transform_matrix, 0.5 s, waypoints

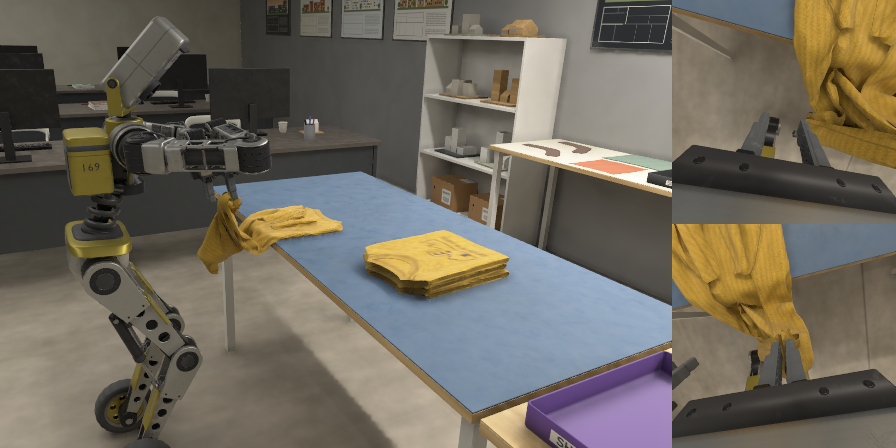R 325 -109 163, 20 0 -98, 0 -100 0, 7. L 313 113 98, 17 -1 -98, 0 -100 1, 40. Base. Camera -185 -1729 646, 45 83 -32, 88 -47 3
right matrix: 0.980 0.003 0.197 0.325 0.003 -1.000 0.000 -0.109 0.197 0.000 -0.980 0.163; gripper: 0.007
left matrix: 0.985 -0.001 0.175 0.313 0.000 -1.000 -0.008 0.113 0.175 0.008 -0.985 0.098; gripper: 0.040
base: 0.000 0.000 0.000

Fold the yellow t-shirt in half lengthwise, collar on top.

right matrix: 0.979 0.003 0.205 0.331 0.003 -1.000 0.003 -0.107 0.205 -0.003 -0.979 0.176
left matrix: 0.976 -0.002 0.217 0.353 -0.001 -1.000 -0.006 0.120 0.217 0.006 -0.976 0.123
